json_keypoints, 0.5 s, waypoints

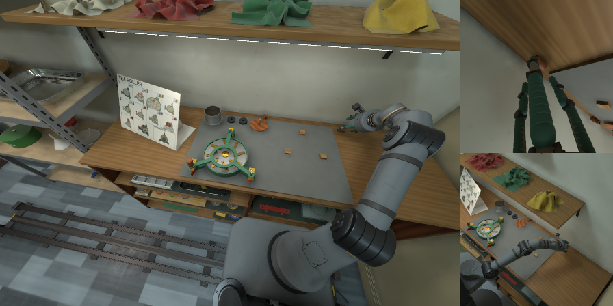R 761 -357 65, 64 -3 -77, -76 5 -64, 64. Base. Camera 12 182 675, 58 11 -81, 18 -98 0
{"arm": {"points": [684.0, -353.1, 157.0, 793.0, -359.0, 92.0, 729.0, -354.5, 38.1]}, "base": [0.0, 0.0, 0.000]}

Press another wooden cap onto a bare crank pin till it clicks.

{"arm": {"points": [695.7, -351.4, 144.6, 805.0, -359.4, 80.2, 741.2, -355.3, 26.0]}, "base": [0.0, 0.2, 0.000]}
